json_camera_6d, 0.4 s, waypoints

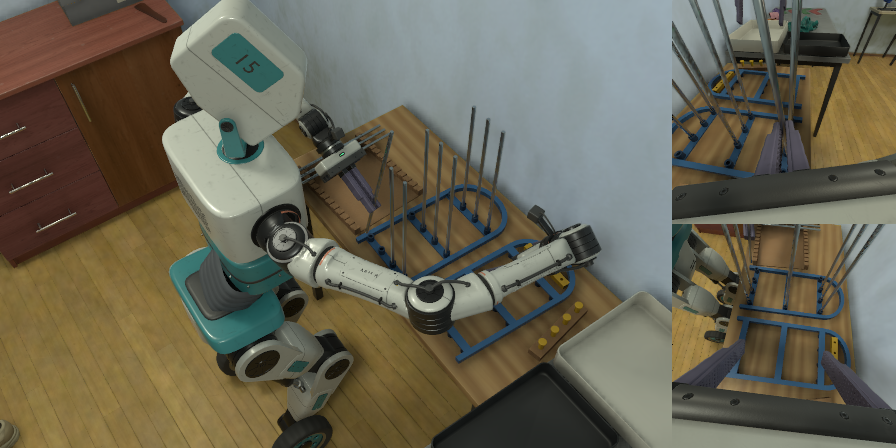R 395 82 1482, -21 17 96, 86 -43 27, 128. L 94 -46 1704, 59 81 -1, -71 51 -49, 8. Base. Camera 2189, -8 -63 -78
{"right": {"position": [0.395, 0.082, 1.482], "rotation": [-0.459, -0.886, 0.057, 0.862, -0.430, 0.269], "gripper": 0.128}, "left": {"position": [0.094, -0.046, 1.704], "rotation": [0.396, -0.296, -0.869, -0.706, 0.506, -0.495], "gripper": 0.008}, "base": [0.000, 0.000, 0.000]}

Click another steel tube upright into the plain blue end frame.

{"right": {"position": [0.395, 0.082, 1.482], "rotation": [-0.459, -0.887, 0.057, 0.862, -0.429, 0.269], "gripper": 0.128}, "left": {"position": [0.112, -0.016, 1.696], "rotation": [0.200, -0.316, -0.927, -0.786, 0.514, -0.344], "gripper": 0.000}, "base": [0.000, 0.000, 0.000]}
